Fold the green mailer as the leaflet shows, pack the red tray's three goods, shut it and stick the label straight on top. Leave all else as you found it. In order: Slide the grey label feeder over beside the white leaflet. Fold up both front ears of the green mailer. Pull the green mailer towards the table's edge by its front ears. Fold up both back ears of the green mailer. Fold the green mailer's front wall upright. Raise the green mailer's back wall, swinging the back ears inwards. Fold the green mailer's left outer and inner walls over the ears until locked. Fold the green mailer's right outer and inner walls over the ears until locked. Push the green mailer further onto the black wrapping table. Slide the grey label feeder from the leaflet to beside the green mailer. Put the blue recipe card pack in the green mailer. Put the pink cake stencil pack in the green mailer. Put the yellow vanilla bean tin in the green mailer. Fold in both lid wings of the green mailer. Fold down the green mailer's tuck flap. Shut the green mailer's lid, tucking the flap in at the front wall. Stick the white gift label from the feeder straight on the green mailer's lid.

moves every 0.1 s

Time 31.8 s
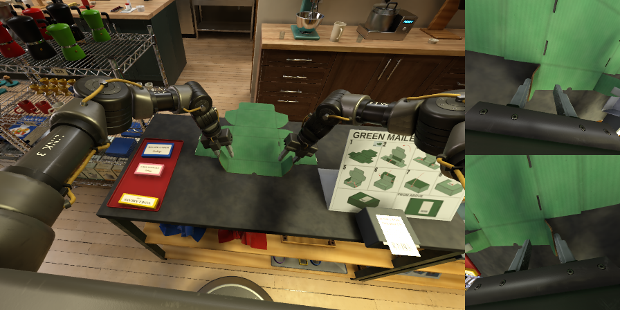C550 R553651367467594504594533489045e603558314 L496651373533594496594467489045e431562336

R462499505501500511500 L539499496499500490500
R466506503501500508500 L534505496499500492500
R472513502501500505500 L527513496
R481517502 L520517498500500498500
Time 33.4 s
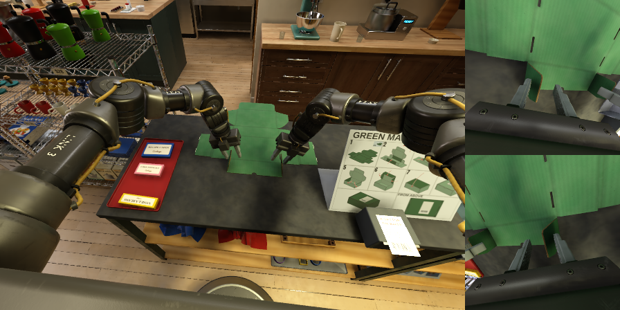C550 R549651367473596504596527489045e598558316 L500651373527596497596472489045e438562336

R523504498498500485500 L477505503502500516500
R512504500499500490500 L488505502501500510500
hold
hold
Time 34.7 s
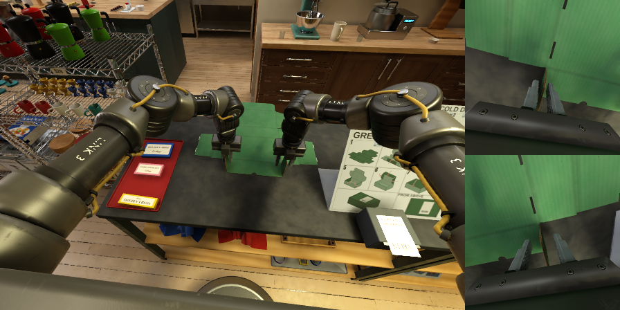C550 R554658366500600500599500488045e582558320 L495658373500600500599500489010e456562333

R500500499500500500460
R499500500500500500462
R500500500
hold
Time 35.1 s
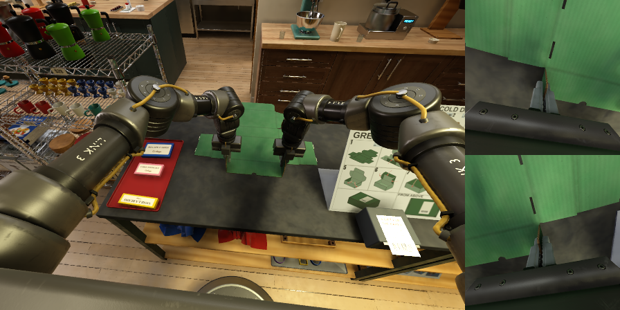C550 R554658366500600500599500488003e582558321 L495658373500600500599500489002e456562334

hold
hold
hold
hold
R492500498 L490500497
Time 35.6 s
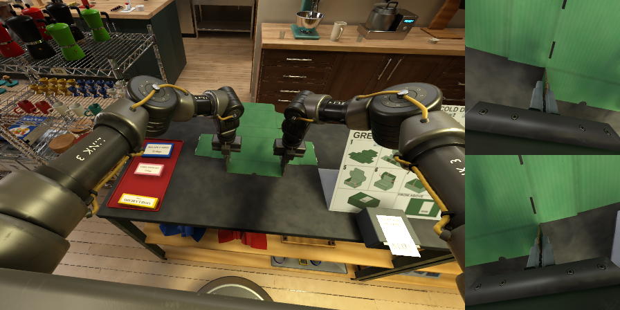C550 R553658366499600500599501488002e583558320 L495658373500600500599500489002e456562334

R483500496500499499500 L482500495
R478500494 L477500494
R478500494e487497501 L477500493500499500500
R483500496500499500500 L482500494
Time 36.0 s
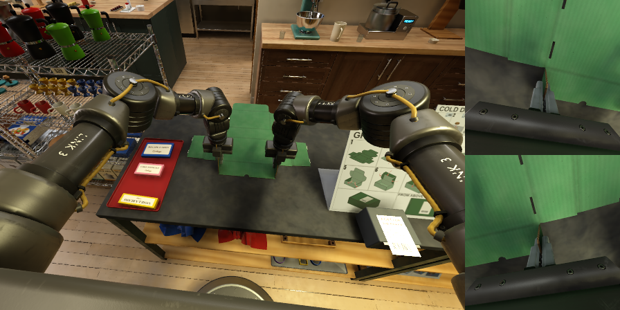C550 R545658364500600500599500489002e578558321 L486657370501600500599499490002e445560336

R489500494 L488500494
R493500482 L492500482
R495500468 L494500467
R495500460 L494501459
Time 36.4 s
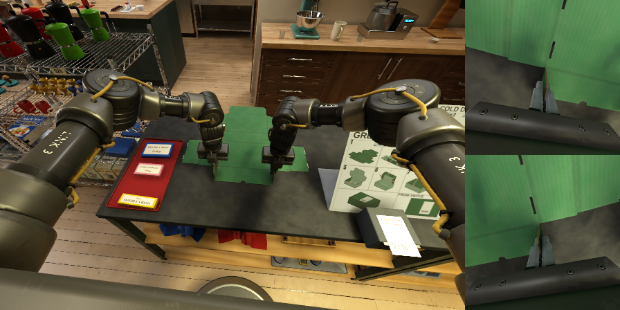C550 R541658355500600501599500490002e580557321 L482657361500600501600500490002e436559336

R495500458 L494501459
R496500459 L494501459
R496500460 L495501460e487498499
R496500460 L495501460e490500499
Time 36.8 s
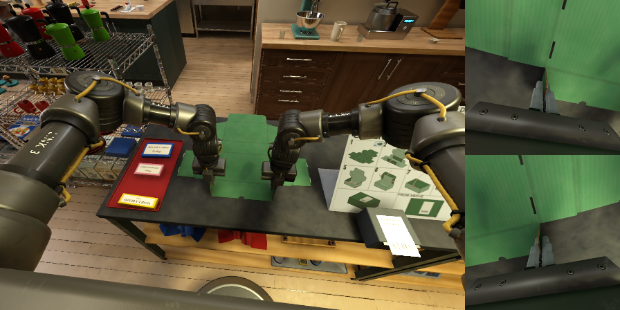C550 R539658337500600501599500489002e588558319 L480658343501600501599499490002e427559336

R496500460 L494501460e493504499
R495500459 L494501459e494504499
R496500460 L494501460
R496501459 L494501459
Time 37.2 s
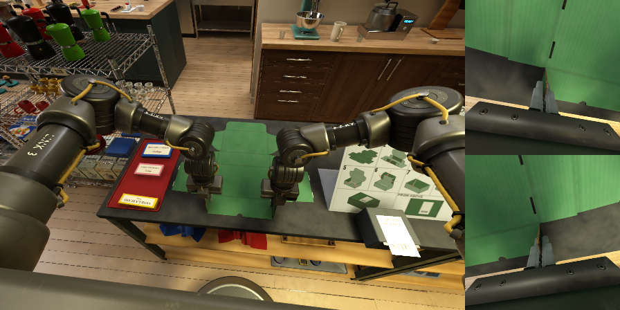C550 R537658320500600501599500489002e590559319 L478658326501600501599499490002e425561335

R496501460 L494501459
R496500460e489504502 L494501460
R496500461e487503503 L495501462
R497500468e488503503 L495501468
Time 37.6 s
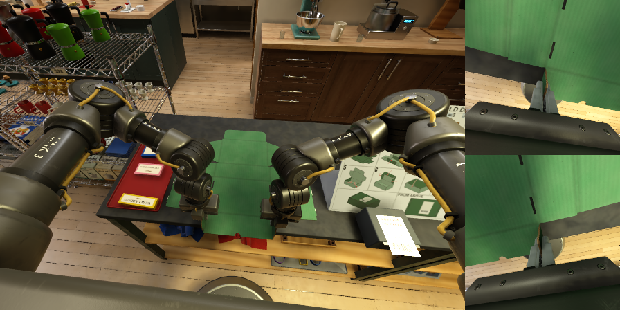C550 R534658303500600501599501489002e587561319 L476658309501600500599499490002e426564335

R498500477 L497501477
R499501488 L498501488
hold
hold
hold
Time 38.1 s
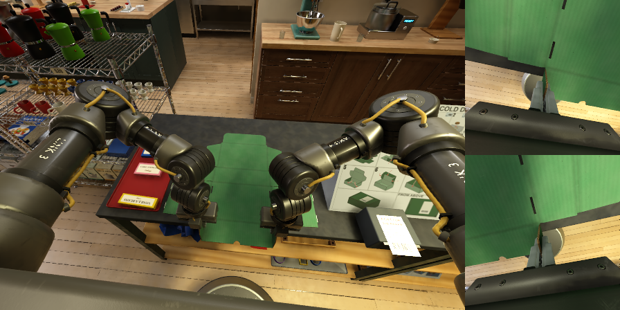C550 R534658299500600500599500490002e584562320 L475658305501600500599499490002e428565335

B496500500
B483500500
B469500500
R500500494 B462500500
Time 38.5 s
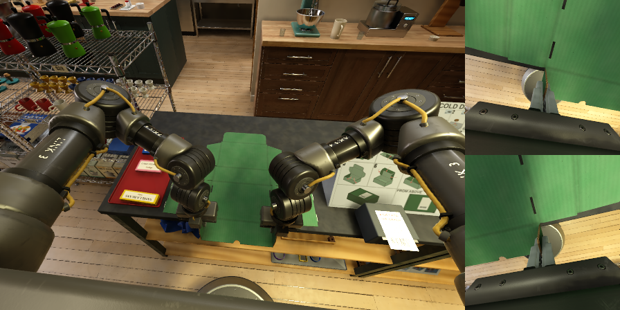C550 R534658298500600501599500490002e583561318 L475657304501600500599499490002e428564333

B467500500
B480500500
hold
hold
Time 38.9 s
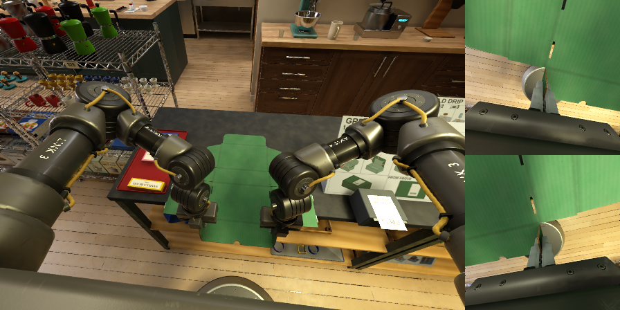C550 R534657299500600501599500490002e584562322 L475657305501600501599499490002e429565337

L500501504
hold
L499499497
hold
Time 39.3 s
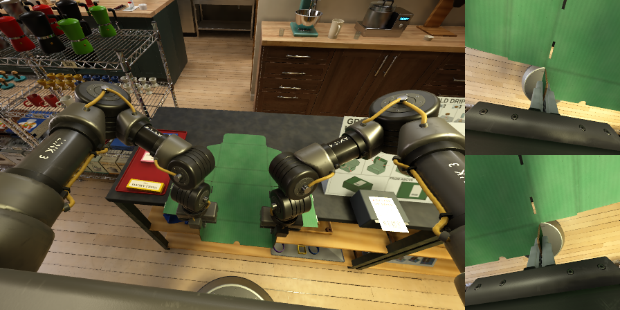C550 R534658299500600500599500490002e584562321 L475657305501600500599499490002e428565336

hold
hold
hold
hold
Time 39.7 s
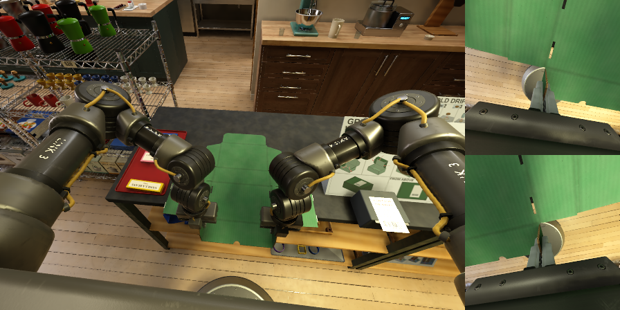C550 R534658299500600500599500490002e584562320 L475658305501600500599499490002e428565335

R500500499500500500524 L500500499500500500524
R500500500 L500500500
hold
hold
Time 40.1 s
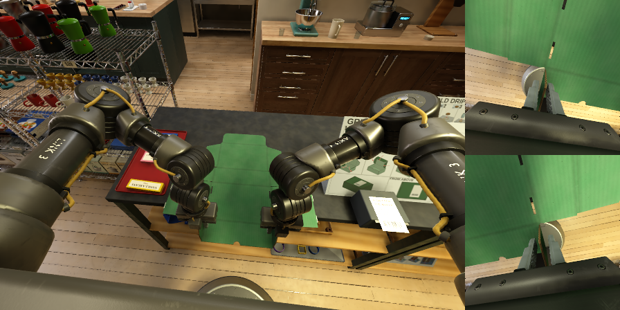C550 R534658299499600500599501490026e584562320 L475658304501600500599499490023e428565335

hold
hold
R500499506500500500504 L501499506500500500504
R502497526 L502497527
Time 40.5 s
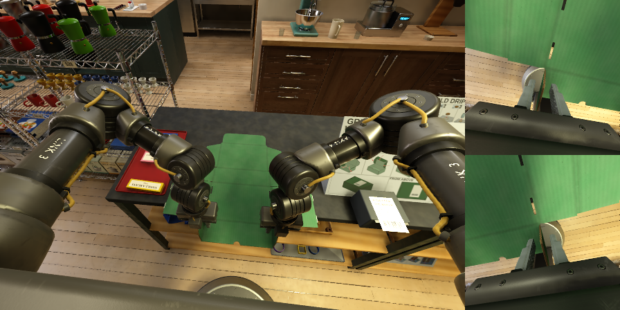C550 R534658300500600500599500490030e584562320 L475657306501600500599499490030e428564336

R504495547500500500540 L502496547500500501540
R508496556500500501540 L500497556500500500540
R512497557500500502540 L499497558500500498540
R514498555501500502540e513493497 L497498558500500497540e485492498
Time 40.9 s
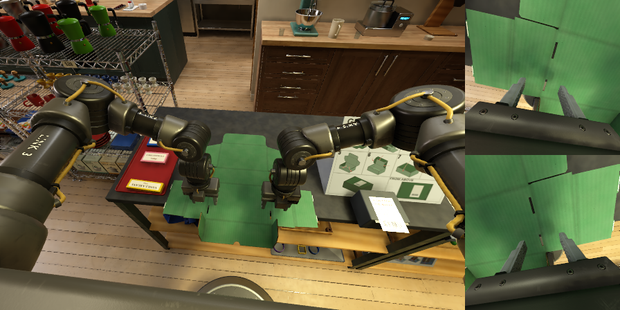C550 R537656321498600500599502490070e591558318 L476656328501600500599499490070e421561335

R514498554501500503536e508493498 L496499556500500497536e491493499
R514499554501500503500e504495500 L495499555500500497500e496494499
R514501551501500503500 L496500553501500497500
R511507540 L497506542501500498500
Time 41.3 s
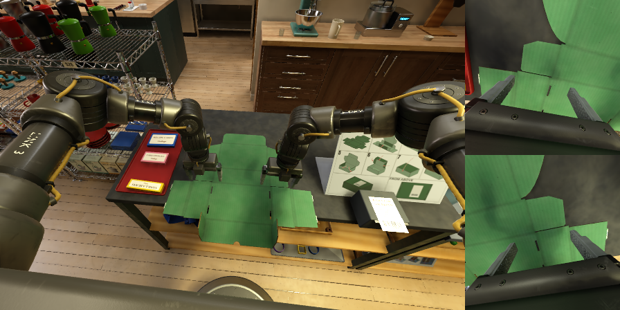C550 R544656345494600500599506490106e593556318 L474656352506600499599494490106e419559335

R507513527501500501500 L498513528
R503513513501500501500 L499514513500500499500
R501511503 L499512503
R500510499 L500510499
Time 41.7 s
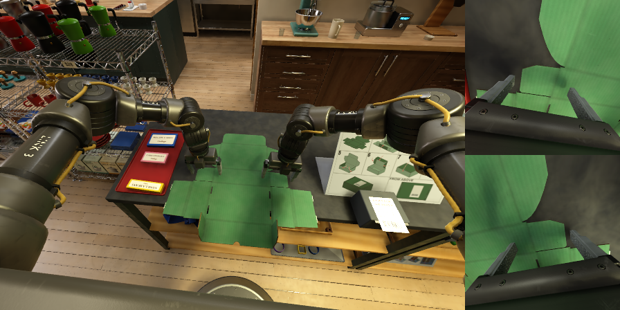C550 R546661352493600501599507490106e591560318 L473661359507600499599493490106e421562335

R500509499 L501508499
R500507500 L501507500
R500506500 L500506500
L500504500
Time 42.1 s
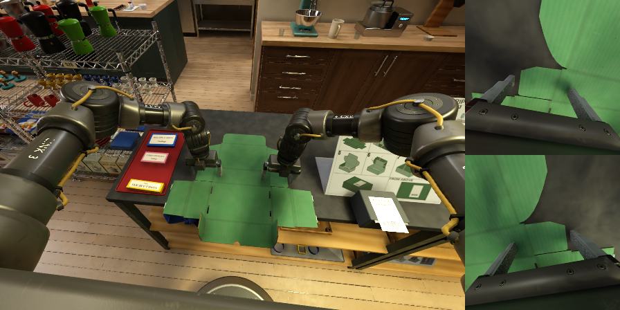C550 R546664352493600501599507490106e591562319 L473664360507600499599493490106e422564335

hold
hold
R497501499 L503502498500500499500
R495500498 L505500497
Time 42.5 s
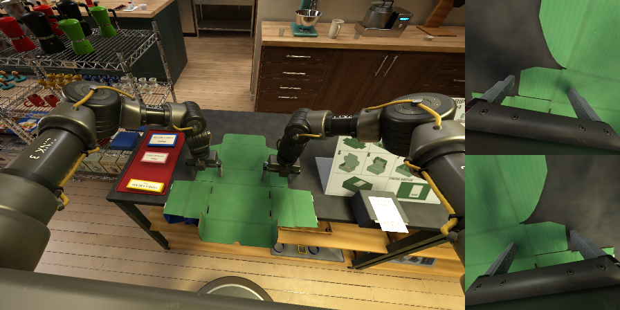C550 R546664352494600501599506490106e590562319 L473664360505600500599495490107e423564335

R493499498 L508499497
R494500499 L508500498
R497503500500501498500 L505503499500500501500
R498506500499501496500 L503506499500500503500
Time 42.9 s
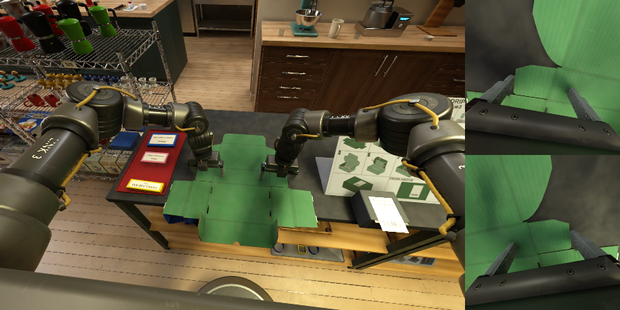C550 R544664352495600501599505490106e588562319 L476664359505600500599495490107e425564335

L503505499500500502500
R498504500500500500500
R498504500500500500495 L503504499500500500495
hold
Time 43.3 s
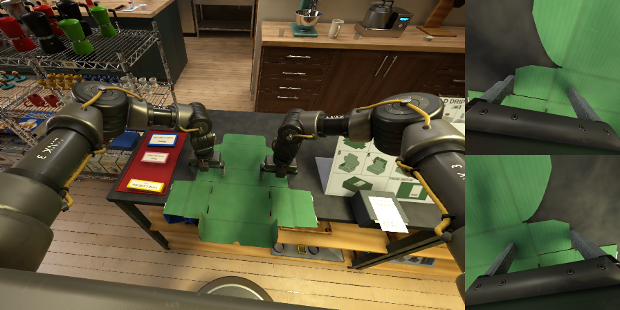C550 R544665352498600501599502489106e586563320 L476665359502600500599498490107e427565336

hold
hold
hold
hold
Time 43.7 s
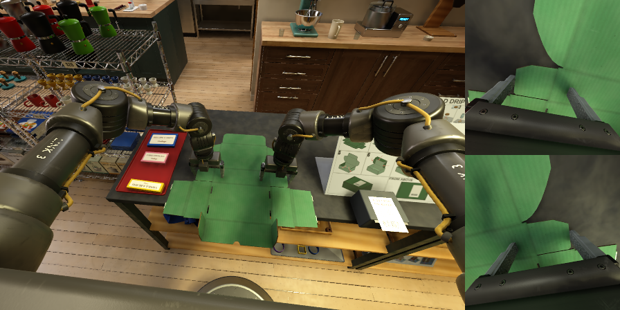C550 R544665352498600501599502489103e586563320 L475665359502600501599498490104e427565336

R497503500500499498500 L503503499500500502500
R497501500499500495500 L503502499500500505500
R497499500499500491500 L503500499500500509500
R496498500499500488500 L504498499501500512500
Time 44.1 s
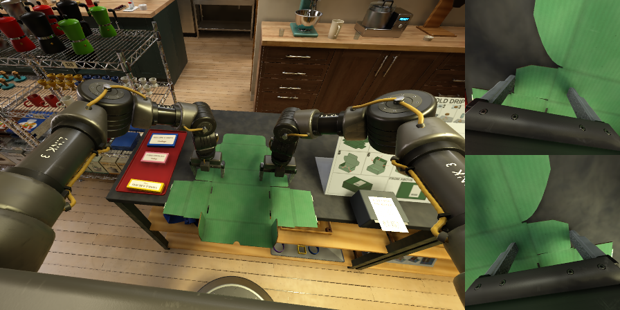C550 R544664352505600500599495489103e581562321 L475664359496600501599504490104e432564336

R496497500498500487500 L504497499501500513500
R496497500498500488500 L505497499501500513500
R496498500499500491500 L504499499500500509500
L504501499500500504500
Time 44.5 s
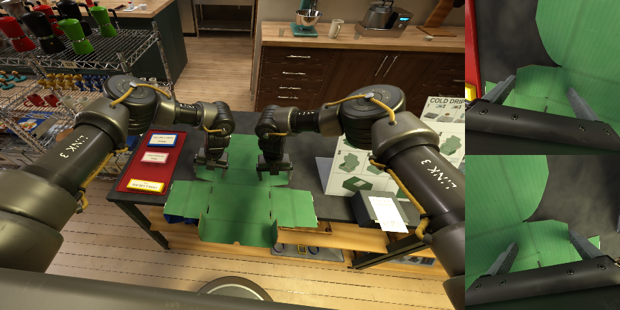C550 R543661352521598498597479489101e568560322 L476661359479598503597522490102e445562336

hold
hold
R502500499500499505500 L498500499499500494500
R508497499501499511477 L492497500498500488476
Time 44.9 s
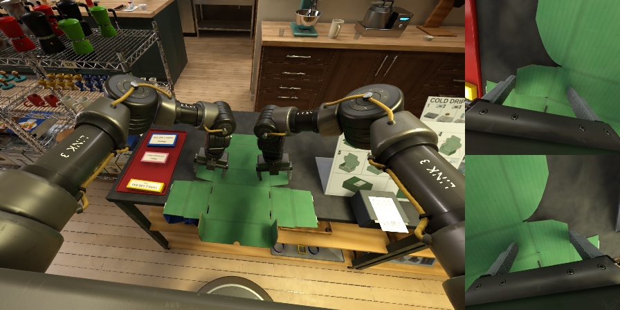C550 R544661352519598498598481490101e571560322 L476661359481598502598519490102e442562336

R516494499501500516500 L484494501498500485500
R520493498501501518460 L480494501498500483460
R519496497502500519465 L481496501498500481463
R516500498502500519472 L484500501498500481470
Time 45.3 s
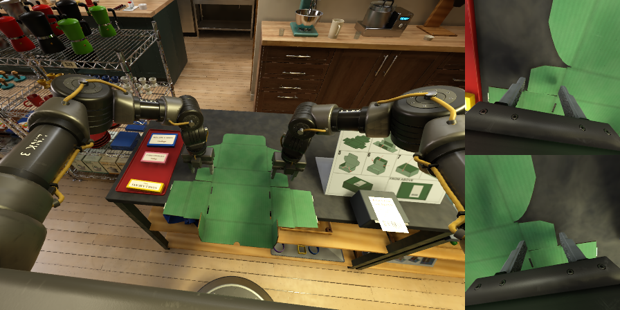C550 R551659351494600501599506490058e596559317 L469659359506600499599494489060e417561335

R511504499502500517500e543507482 L489505501499500483500
R504507500501500514500 L495507501499500486500
R500508500501500508500 L499507501499500492500
R497507500500500503500 L503506500
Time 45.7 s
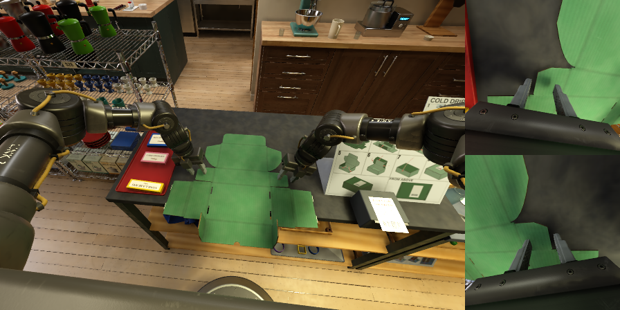C550 R553661350475597503596525490045e609562311 L466661360525597497596475490045e404565330

R494503501 L507504499500500499500
R492500501 L508501499
R493493500 L507493499e503493502
R493486500 L507485499
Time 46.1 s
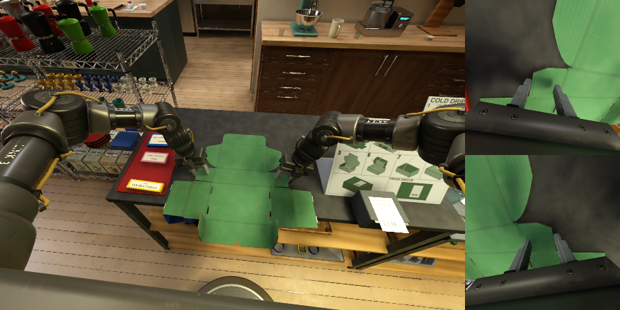C550 R551661351475597503596525490045e607562312 L468661359525597497596475490045e405565331

R488480501501500503500 L513480499500500498500
R480479501501500505500 L520479498500500495500
R469481502501499507500 L531481497499500492500
R460487503501499509500 L538487496499500491500
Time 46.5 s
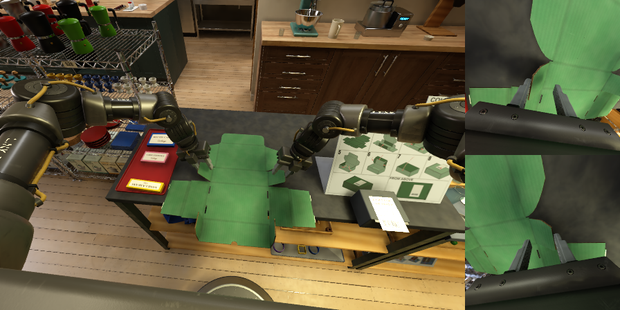C550 R545652352471596504595529490045e606558313 L475652359530595497595470490045e406560332

R460494505500500510500 L538494497499500491500
R460499504500500510500 L539498497499500491500
R464506503501500507500 L534506496499500493500
R472513502501500504500e483512505 L527513497500500496500
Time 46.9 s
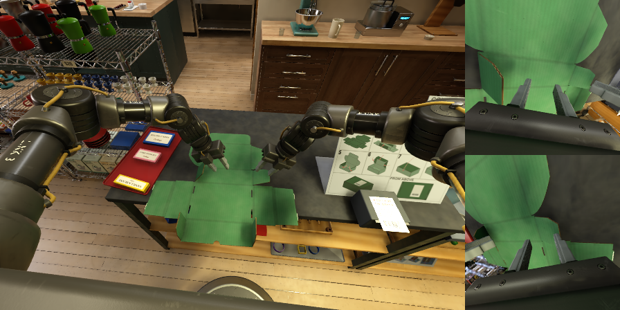C550 R529651353460591504591540491045e601563315 L491651357541591496591459491045e412565333

R480517501 L519517498
R489517501 L511517499
R495512501 L505513499
R498507500 L503507500
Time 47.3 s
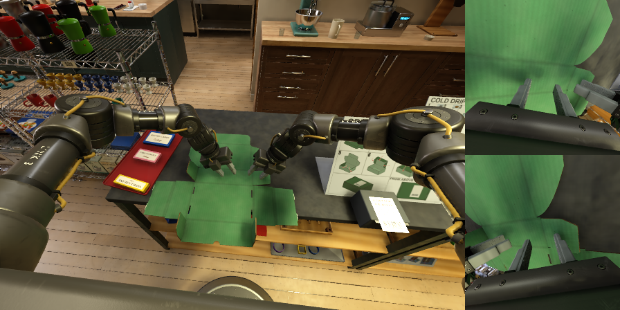C550 R522659353458591504590542491045e595568316 L497659356542591496590458491045e417570333

R500503500
hold
hold
R501498500 L499498500
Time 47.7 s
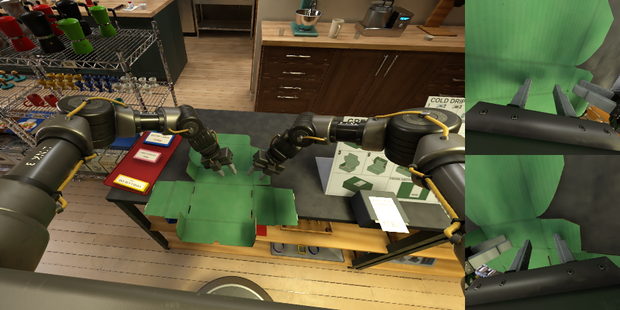C550 R522659354458591505590542491045e595568316 L497659356542591496590458491045e418571333

R507486499500500498500 L493486500500500502500
R515474498500500496500 L485475501501500504500
R525476497499500491500 L474477502501500509500
R533487496498500486500 L466487502501500514500e501475504
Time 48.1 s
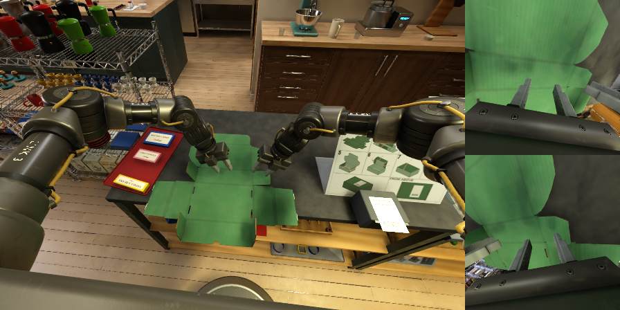C550 R529651353465593504593536491045e598561316 L491652357536593497593464490045e415564334

R531498497498500484500 L469498503501500516500e511478505
R523505498498500485500 L477505503501500516500e518488505
R512505500499500490500 L488505502501500510500e513496503
R504502500 L496502500500500504500e506499501
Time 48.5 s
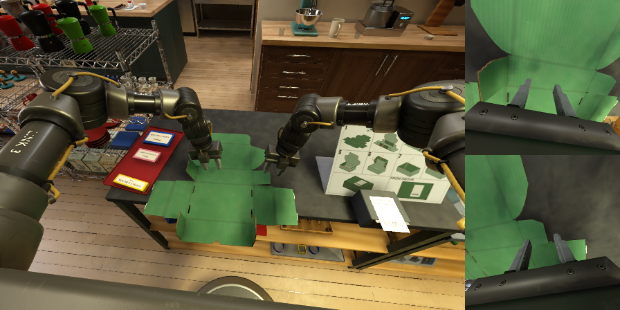C550 R539651352483599502598517490045e594555317 L481651358517599499598483490045e419557335

Le504497501
L500500499
hold
R500500496500500498505 L500500496500500501500
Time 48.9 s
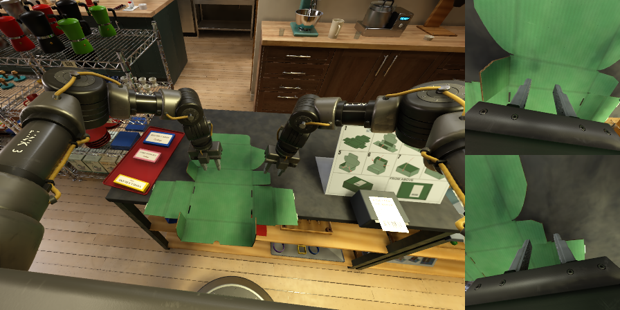C550 R539652352484599502598516490045e594555318 L480652358516599499598484490045e420557335

R498501475499501492500 L498498476501500507500
R496501455498505487500 L497496455501499512540
R495501460497517491500e487500505 L505496451500489506540
R494502478497529497500e495506501 L516498457498477497540
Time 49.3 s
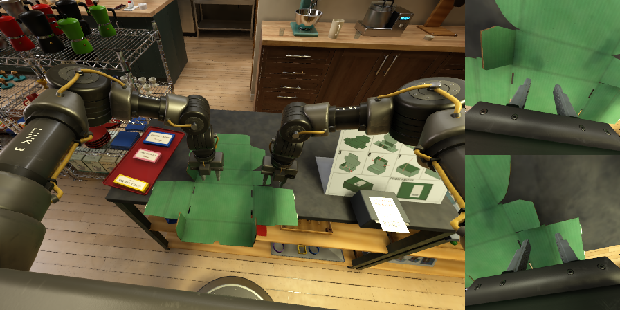C550 R537652339497600500598503479050e590555319 L481650343506600500600494497053e422556336

R494504490497536501500e500509500 L522500465496471491540
R495505495496537502500e503512499 L525500471496469488540
R495505497497536503500 L526500473497468487526
R495504496498536503500 L526500472497468487500
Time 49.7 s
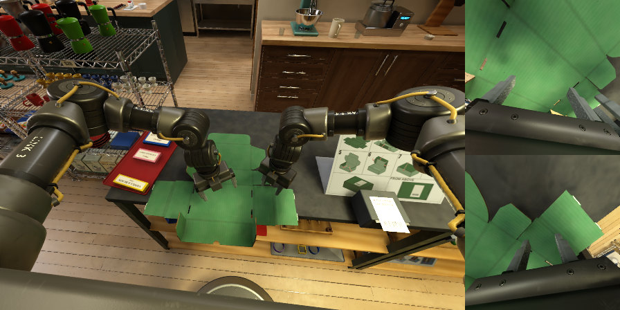C550 R535654335494600498573503431050e591559318 L491650329521598501589480541108e419563334

R495503496498537503500 L526499472497468487500
R495504496497537503500 L525499473497468487500
R495505498497536503500 L525499474497468487500
R495506498498534503500 L524500474497468486500
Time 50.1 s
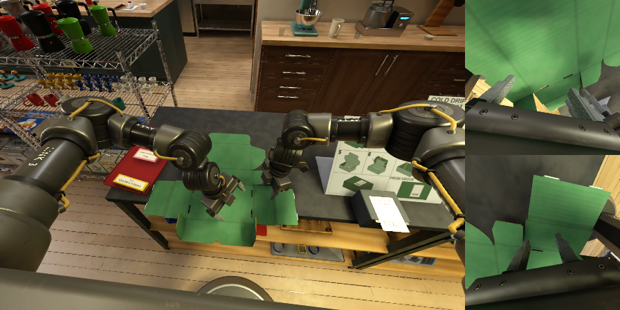C550 R533655334489599499526502403050e594566317 L502650318537592512554468578108e421573333

R496508498498530502500 L524501473497469487500
R497510498498524502500e502510497 L522504473497471488500e538515499
R499511499499514501500 L515512474498479491500e535518496
R500512500500505500500 L506519477499489496500e523525492
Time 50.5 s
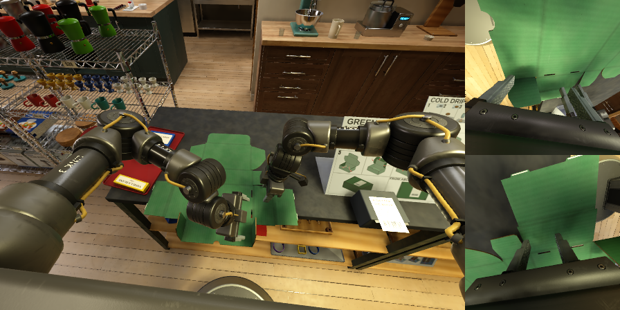C550 R531660334486599501491500400050e595571316 L510652306545586525513465593108e434582332

R499512499500501500500 L501519483e510523492
R499510500 L499513490e502515495
R500508500 L499506495e500507497
R500506500 Le500501500
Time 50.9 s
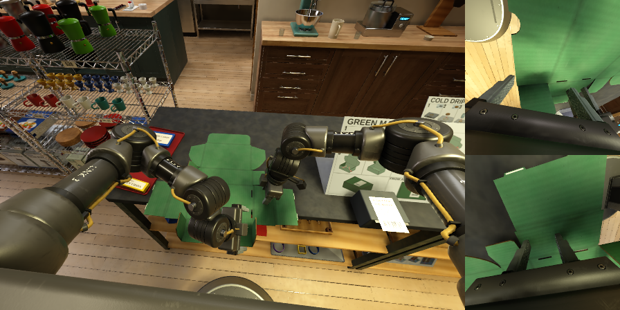C550 R532664334486599502489500401050e595574315 L511658301545585527510466593108e437589329

R500507500 L500500500500500500500
hold
hold
hold
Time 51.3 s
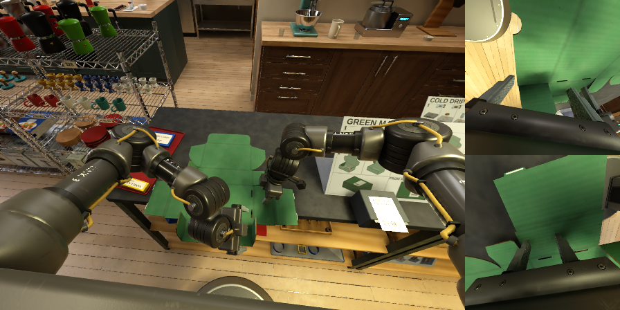C550 R531664334486599502490500401050e594574316 L510658301545585527510466593108e437589330

hold
hold
L500500502
L500501503
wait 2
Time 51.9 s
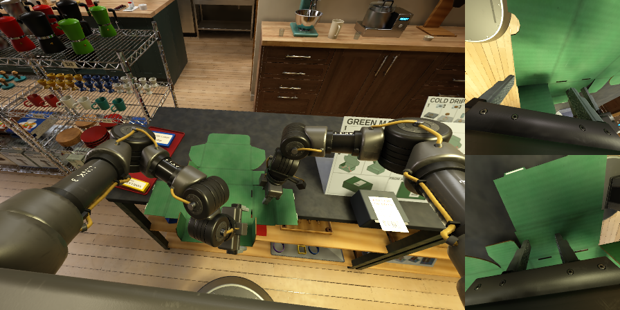C550 R531664334487599502489500401050e594574316 L510659302545585527510466593108e436589330

hold
L496476501e518465513
L489454504500502500500e525429519
L480456514502509503500e486438516
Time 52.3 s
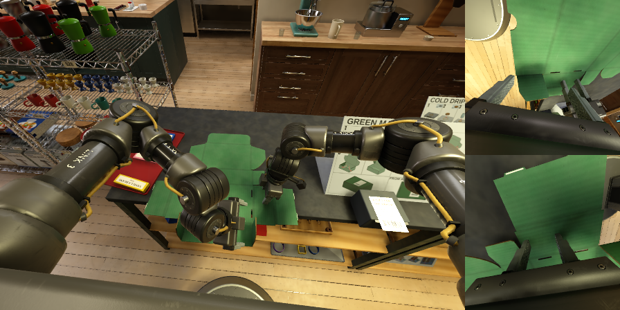C550 R531664334486599502489500401050e594573316 L507646303546585526513465593108e441575334

L472469525503516505460
L467483534504522506460
L465493537505525506460
L465498540505527507460
